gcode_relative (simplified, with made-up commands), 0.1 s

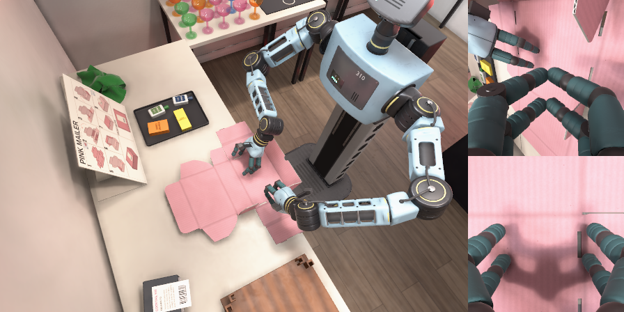R 506 -37 846, 47 -4 -88, -7 -100 0, 80, tips 19 -48 131, 19 48 131, -19 48 131, -19 -48 131. L 505 151 935, -3 -71 -70, 4 70 -71, 0, tips 19 8 130, 19 -5 130, -19 -6 130, -19 7 130. Base. Camera 836 417 1886, -26 -42 -87, -86 50 2

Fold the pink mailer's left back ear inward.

T2 G91 G1 X7.1 Y1.1 Z0.3 A-1.4 B-5.9 C-5.5 S19.2
T2 M100 (thumb) 0.0 15.0 2.0
T2 M100 (index) 0.0 -16.0 3.0
T2 M100 (middle) 0.0 -17.0 3.0
T2 M100 (ring) 0.0 17.0 4.0
